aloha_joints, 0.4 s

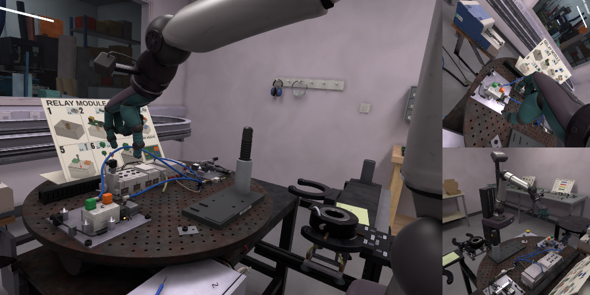R joints -22 14 -32 93 -4 35 6, 591 -73 1108, 3 -14 -99, 97 -22 6, 39, tips 15 9 124, 15 84 125, 6 44 74, -10 40 66, -21 39 60. Torso joints 646. Base. Camera 224 356 1237, 34 -92 -21, -93 -36 9
[-0.377, 0.247, -0.555, 1.627, -0.068, 0.608, 0.103, 0.41, 0.015, 0.009, 0.124, 0.015, 0.084, 0.125, 0.006, 0.044, 0.074, -0.010, 0.040, 0.066, -0.021, 0.039, 0.060, 0.646, 0.000, 0.000, 0.000]

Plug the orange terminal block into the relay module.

[-0.385, 0.239, -0.557, 1.632, -0.076, 0.615, 0.109, 0.42, 0.015, 0.009, 0.124, 0.015, 0.084, 0.125, 0.006, 0.043, 0.074, -0.010, 0.040, 0.066, -0.021, 0.039, 0.060, 0.646, 0.000, 0.000, 0.000]
